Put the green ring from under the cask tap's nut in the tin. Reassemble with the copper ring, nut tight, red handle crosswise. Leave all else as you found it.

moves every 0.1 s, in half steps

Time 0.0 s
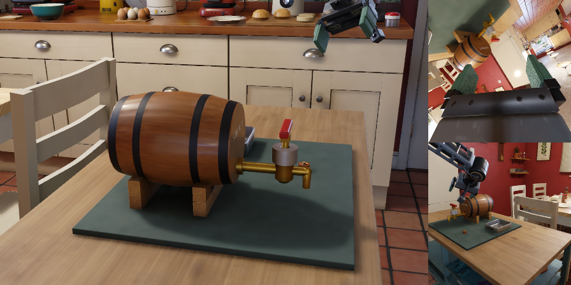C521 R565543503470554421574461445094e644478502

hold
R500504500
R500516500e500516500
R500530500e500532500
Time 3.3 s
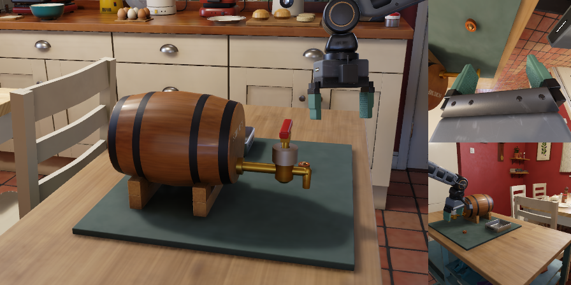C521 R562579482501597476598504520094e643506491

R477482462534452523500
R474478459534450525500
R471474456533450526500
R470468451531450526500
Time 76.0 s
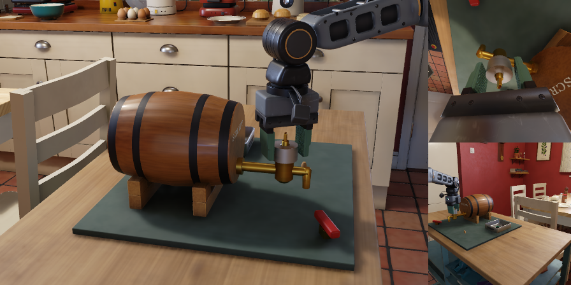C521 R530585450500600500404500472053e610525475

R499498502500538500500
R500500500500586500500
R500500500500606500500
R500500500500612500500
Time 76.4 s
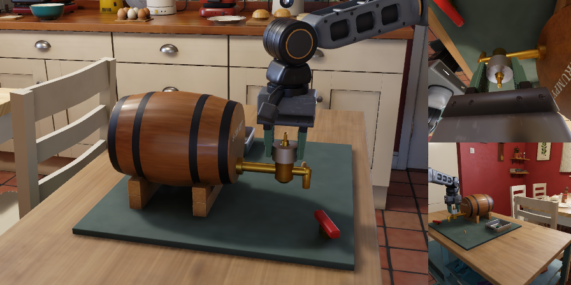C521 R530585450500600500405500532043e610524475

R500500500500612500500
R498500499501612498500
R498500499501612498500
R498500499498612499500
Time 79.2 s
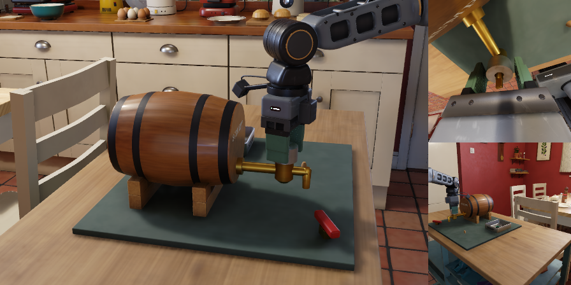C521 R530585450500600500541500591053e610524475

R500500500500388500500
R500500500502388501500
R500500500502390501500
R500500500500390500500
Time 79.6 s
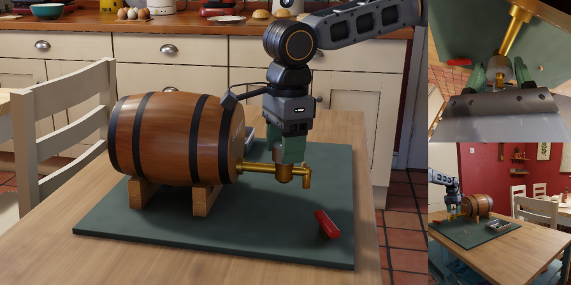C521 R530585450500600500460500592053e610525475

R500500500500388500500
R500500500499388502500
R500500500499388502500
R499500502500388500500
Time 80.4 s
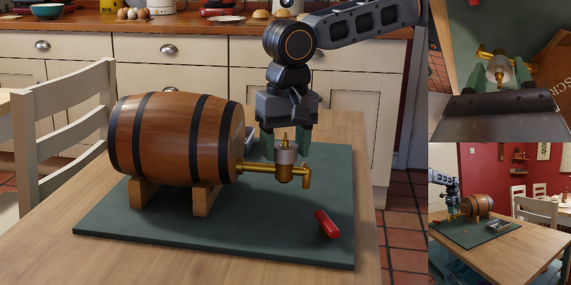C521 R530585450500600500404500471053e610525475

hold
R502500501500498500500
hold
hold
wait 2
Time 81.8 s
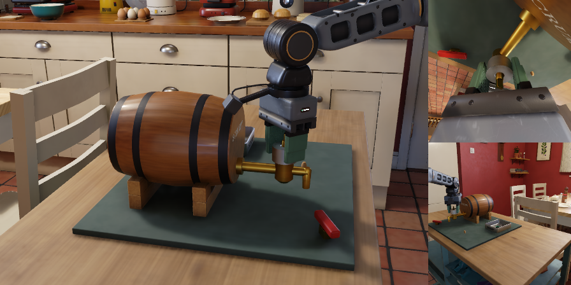C521 R530585450500600501460499592044e610524475

R500500500498612499500
R500500500498612499500
R500500500498612499500
R500500500498612499500
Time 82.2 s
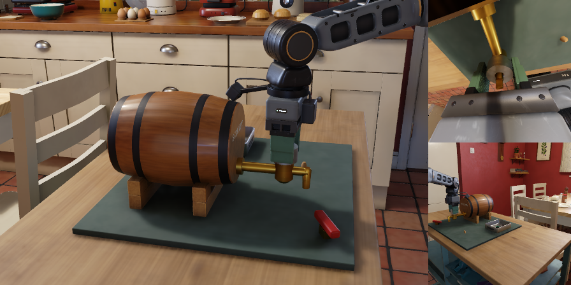C521 R530586450500600501541499591044e610525475

R500500500498612499500
R500500500498612499500
R500500500498612499500
R500500500498610499500
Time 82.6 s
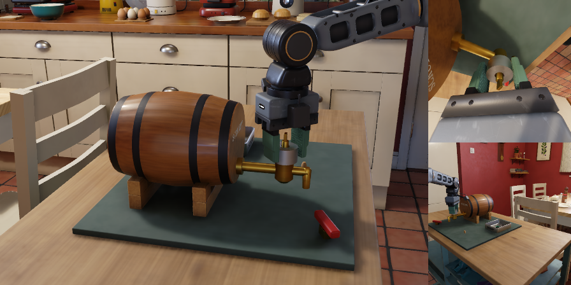C521 R530586450500600500595500531044e610525475

R500500500500612500500
R500500500500612500500
R500500500500612500500
R500500500500604500510
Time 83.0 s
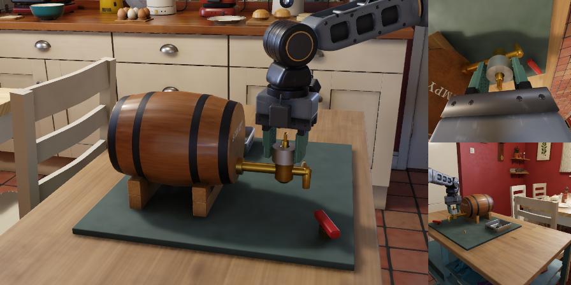C521 R530586450500600500587500451044e610525475

R500500500500570500509
R500500500498522499500
R500500500500462500500
R500500500500414500500
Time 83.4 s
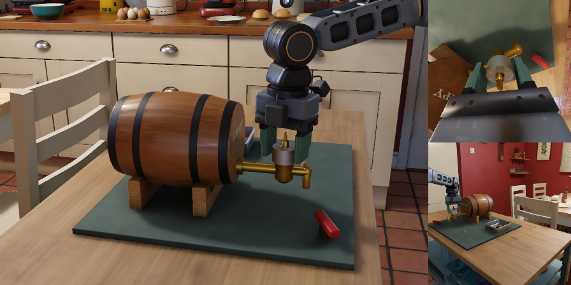C521 R530586450500600500587500451053e610524475

R500500500500392500500
R499500502500390500500
R499500502500388500500
R500500500500388500500
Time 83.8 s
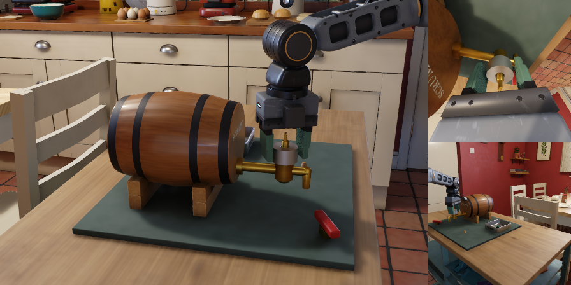C521 R530586450500600500595500532053e610525475

R500500500499388502500
R500500500499388502500
R502500501502388501500
R500500500502388501500
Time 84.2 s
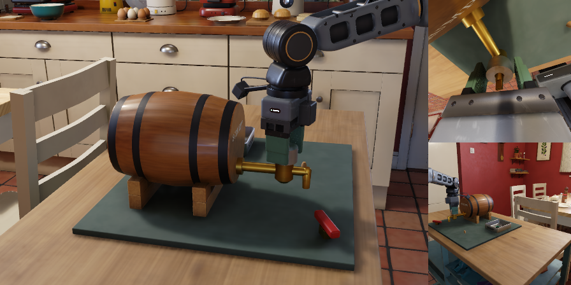C521 R530586450500600500540500591053e610525475

R500500500500388500500
R500500500500390500500
R500500500499390502500
R500498500499388502500
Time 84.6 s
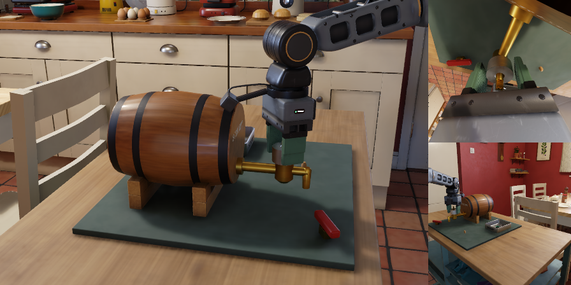C521 R530586450500600500460500592053e610525475

R500498500500388500500
R500500500502388501500
R500502500502388501500
R500500500499388502500
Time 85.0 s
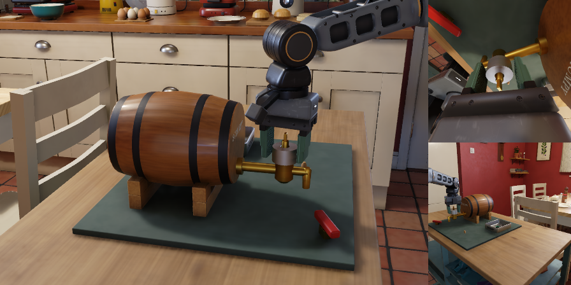C521 R530586450500600500409500542053e610525475

R500500500500390500500
R500498500500396500480
R500500500500430500500
R502500501500476500500
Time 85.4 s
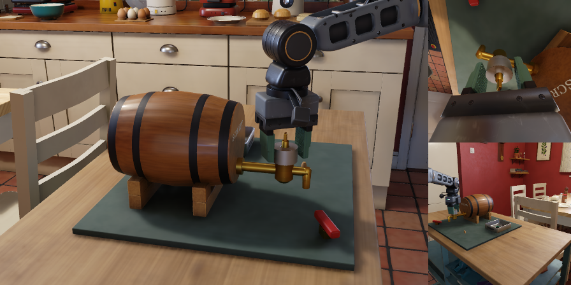C521 R530586450500600500404500472053e610525475

R502500501500532500500
R500500500500574500500
R500500500500594500500
R500500500500598500500
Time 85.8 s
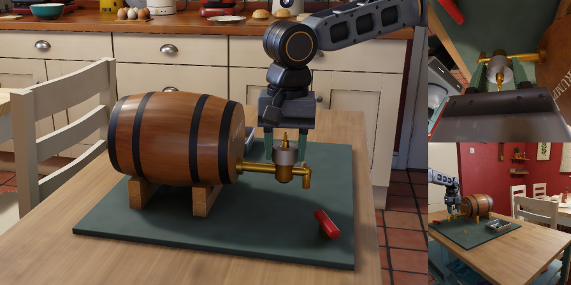C521 R530586450500600500403500525045e610525475

R500500500500598500500
R500500500500598500500
R500500500499596497500
R500500500499596497500
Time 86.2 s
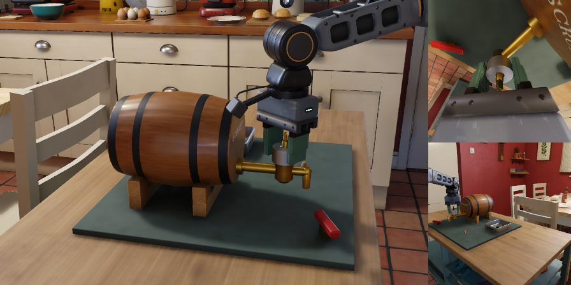C521 R530586450500600500443499582045e610525475

R500500500498598499500
R500500500498598499500
R500500500498598499500
R500500500498598499500
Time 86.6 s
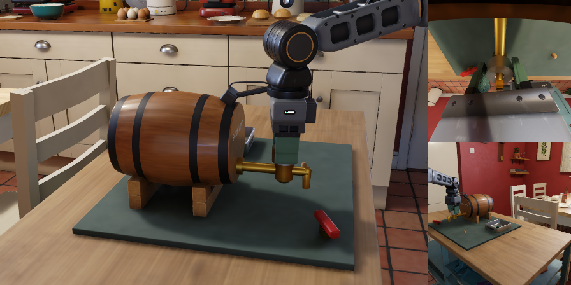C521 R530586450500600501513499599044e610525475

R500500500498596499500
R500500500498596499500
R500500500498592499500
R500500500498584499500
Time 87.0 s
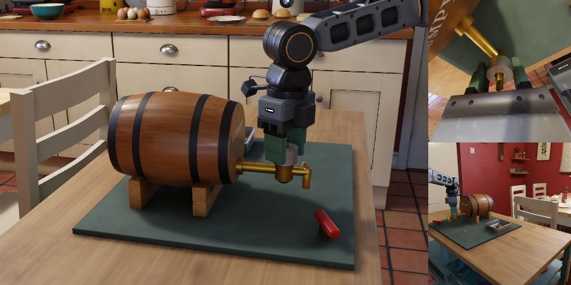C521 R530586450500600501568499574045e610525475

R500500500498574499500
R500500500498562499500
R500500500498548499500
R500500500500538500500
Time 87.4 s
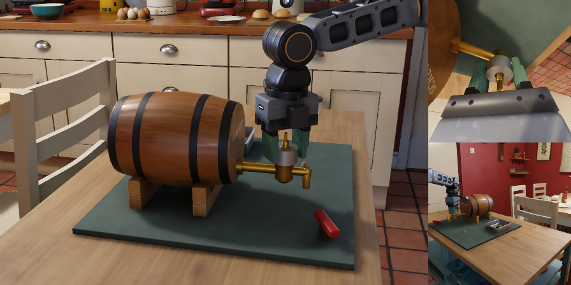C521 R530586450501600500594500534045e610525475

R500500500500524500500
hold
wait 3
R500500500500502500510
R500500500500502500508
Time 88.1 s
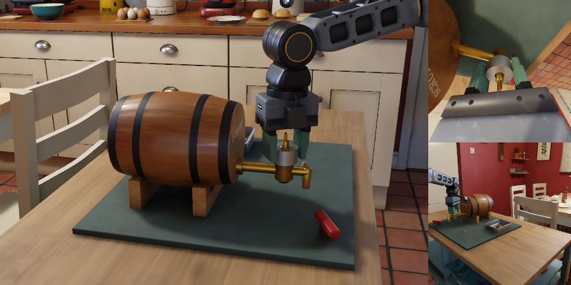C521 R530586450500600500596500527045e610525475

hold
hold
hold
hold
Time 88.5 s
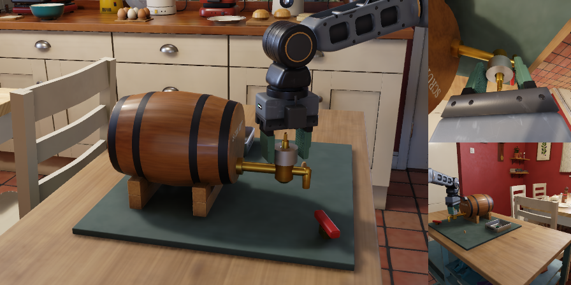C521 R530586450500600500596500527053e610525475

R500490500500500500507
R500472500
R503454499501496503500
R504444495502492505500
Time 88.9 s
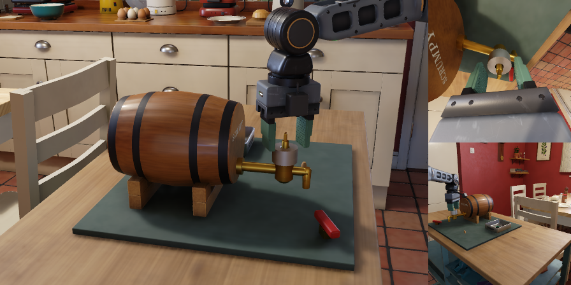C521 R530579449499600501596501529053e611524475

R509452486504480508539
R517470476508464513500
R523488466512454519500
R525498460514448522500
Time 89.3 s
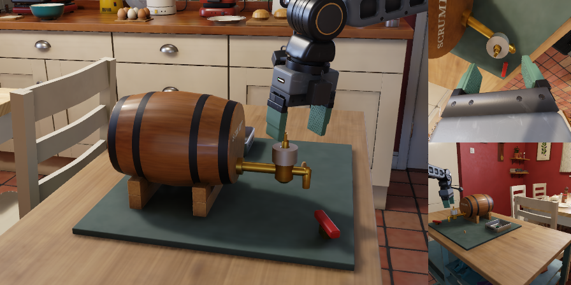C521 R534573443487599505584508554082e617519474

R525504458514444522500
R525504458514444522500
R526502456514446522500
R526502456514444522500
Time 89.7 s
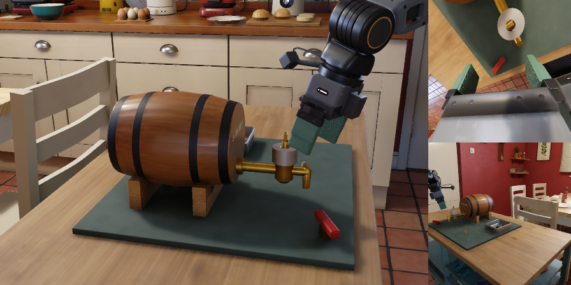C521 R540574434469595506552512584092e627514473

R525506458514444522500
R524510462514444522500
R521518465513446524500
R517528470513446524500
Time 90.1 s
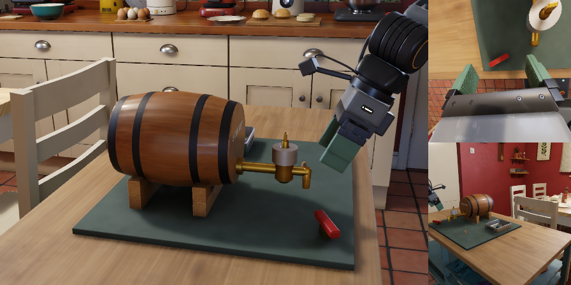C521 R545577426452588498511508599092e635511473

R514540473512448521500
R510550478510452519500
R507556486508464513500
R503556492506482506500
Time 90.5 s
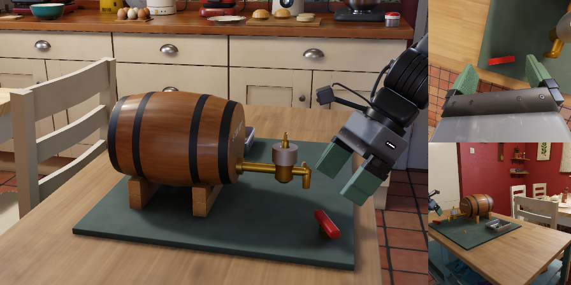C521 R547588422444582488479500598092e637510473

R501546498501494503500
R500532500
R499516502500500500500
R500506500
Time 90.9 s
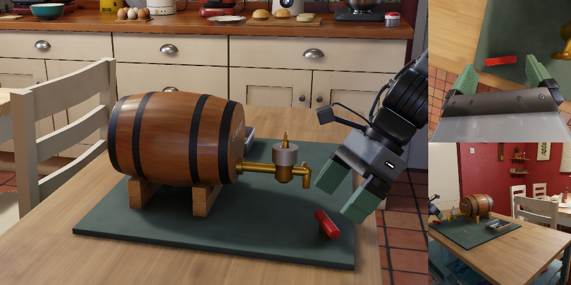C521 R547594422444582487478500598092e634511472

R500500500
hold
hold
hold
R490510499500500500490
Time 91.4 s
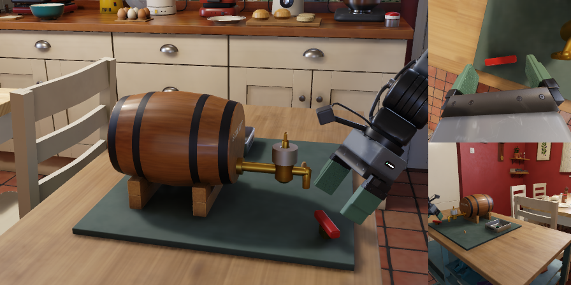C521 R547594422444582488478500598092e634511472

R480520497
R474526495
R476528496500498500500
R482528496
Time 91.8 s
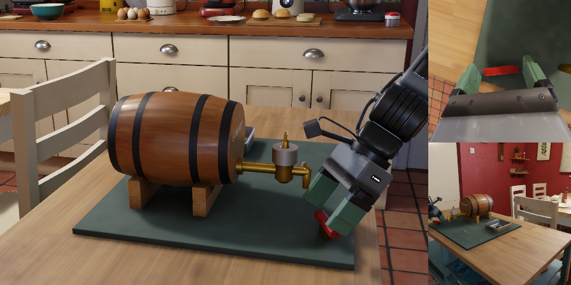C521 R541600421444582487477500597082e629514469

R490526499
R494518500
R496512501
R498506499
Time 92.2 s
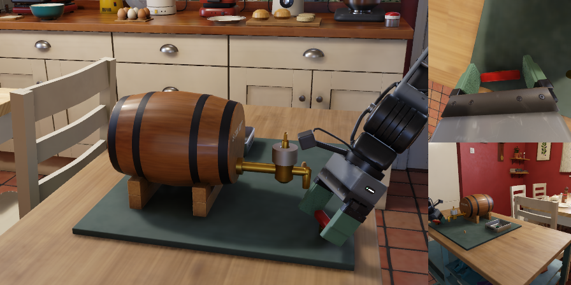C521 R540604420444582487477500597082e627516467

R500502500
hold
R500500500500500500479
hold
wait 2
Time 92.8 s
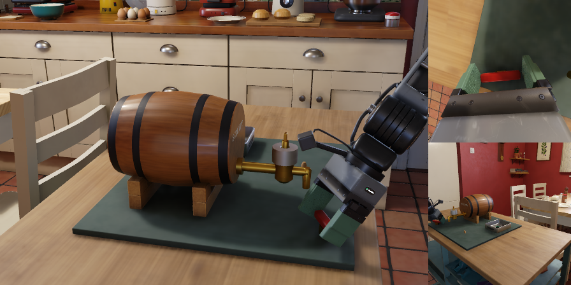C521 R540604420444582487477500597075e626516467

hold
hold
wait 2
R500492500
R500482500
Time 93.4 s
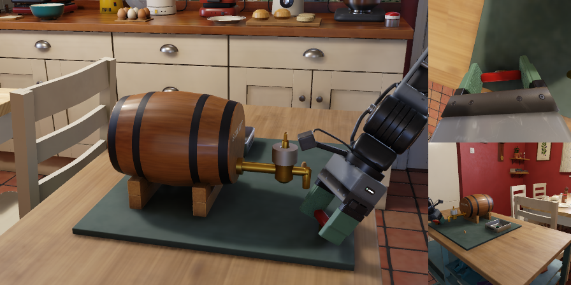C521 R540604420444582487477500597071e627516467

R502466501500504500500
R501452503500510500500
R497434508500516500500
R495418513500518500500
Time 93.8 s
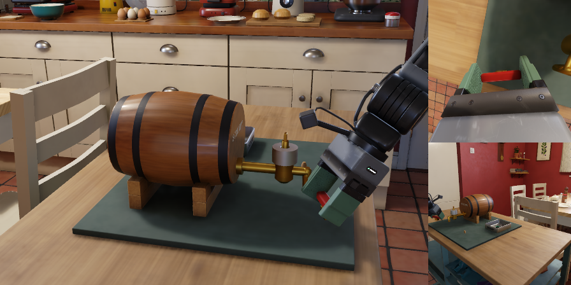C521 R540594421443582491484500599071e630514469

R493408519500520500500
R489406526500520500500
R483412536500522500500
R478422550500524500500
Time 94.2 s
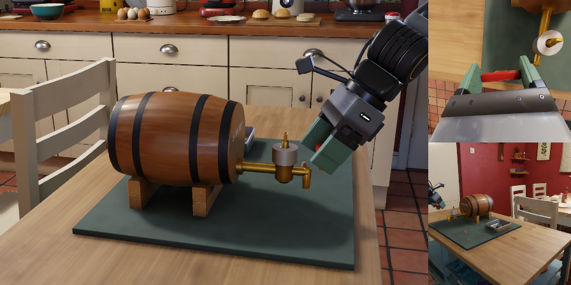C521 R538574427442582500499500600071e634511473

R470444566500524500500
R464468578500522500500
R464488578500520500500
R469498570500518500500
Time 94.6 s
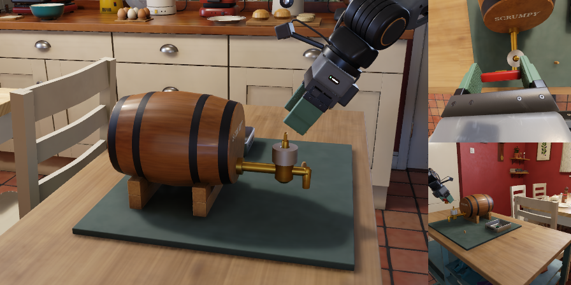C521 R530566442443582509516500599071e633511476

R476506551500512500500
R483512536500508500500
R491514520
R497514508502502501500
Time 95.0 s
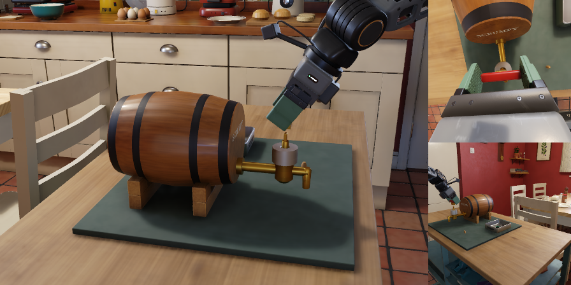C521 R526568450444582513522500597071e631511478

hold
hold
R500500500
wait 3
R501502498
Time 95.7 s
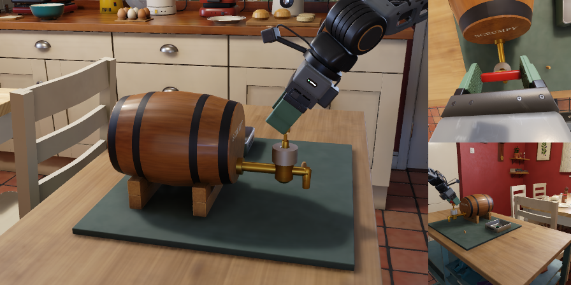C521 R526569451444582513523500597071e631511478

R501506498
R500508500
R500510500
R500510500
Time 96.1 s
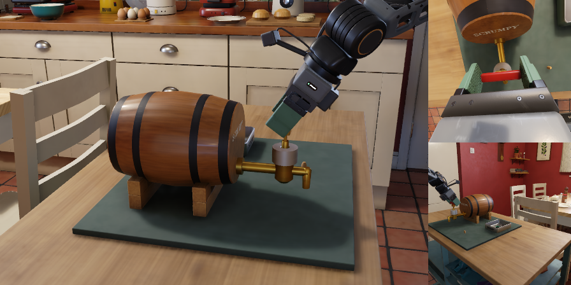C521 R526571450444582513523500597071e630512477

R500510500
R500508500
R500510500
R500510500
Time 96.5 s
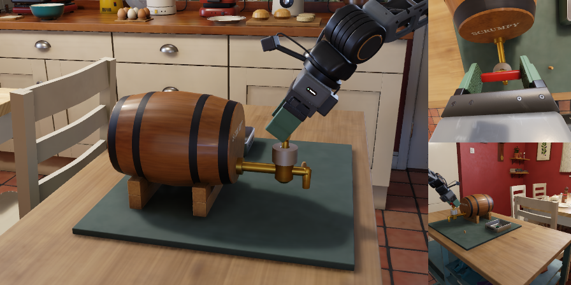C521 R526573450444582513523500597071e630512477

R500510500
R502508501
R502508501
hold
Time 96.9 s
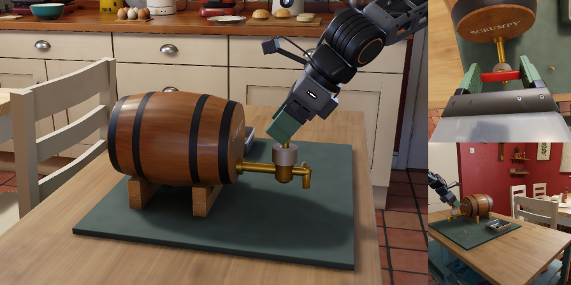C521 R526574450443581513522500597071e630512477

hold
R500500500500500500500
hold
hold
hold
R500500500500500500510
R500500500500500500509
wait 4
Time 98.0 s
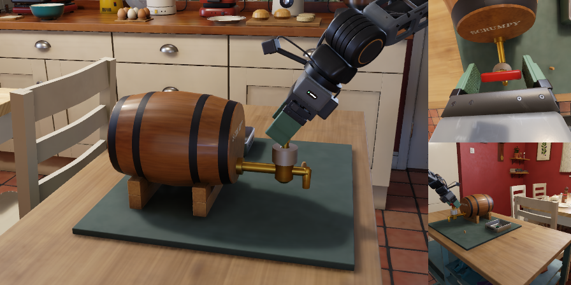C521 R526574450443581513522500597080e630512477

R503496499500500500514
R511482500499500497500
R525466496
R546450491500500500500
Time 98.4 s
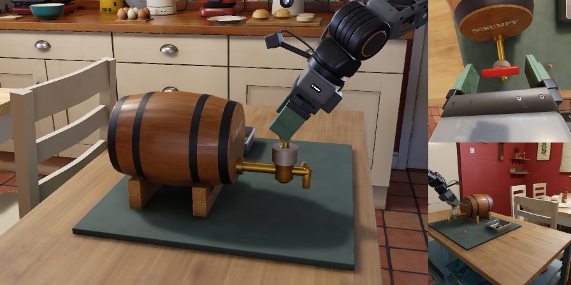C521 R529570450444582513522500597094e632511478

R567442485
R578442483
R576452482
R565462485
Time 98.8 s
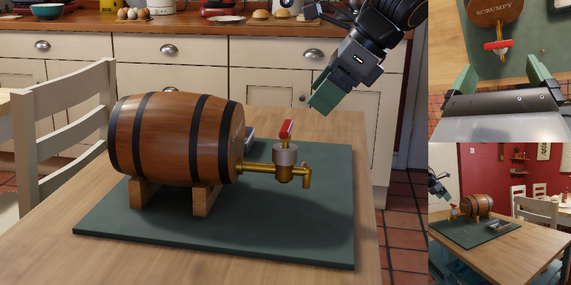C521 R544558446444581513522500597094e645506482

R550470490
R532482494
R516490497
R505496498
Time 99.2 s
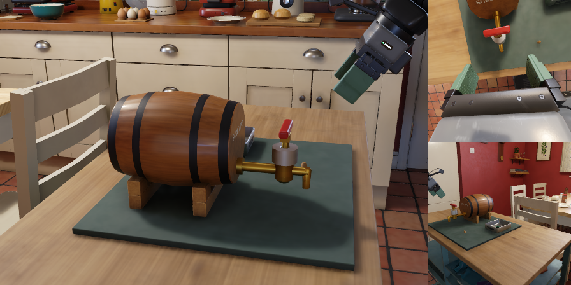C521 R552554445444582513523500597094e651505485

hold
R500500500
hold
hold
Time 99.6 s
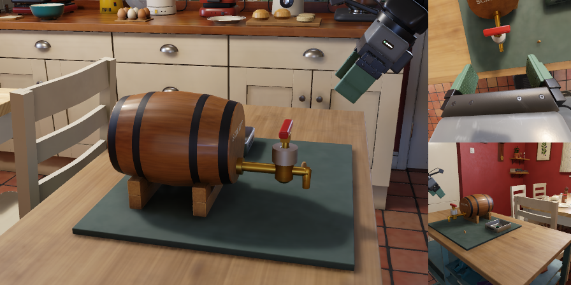C521 R552553445444582513523500597094e651505485

hold
hold
hold
hold
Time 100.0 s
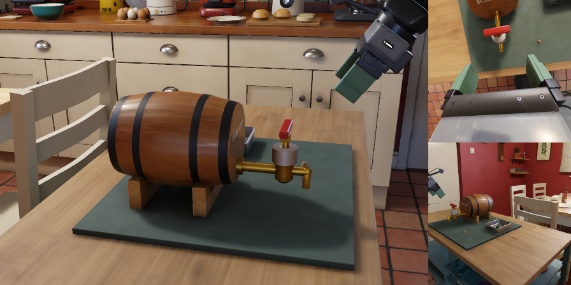C521 R552553445444582513523500597094e651505485

done
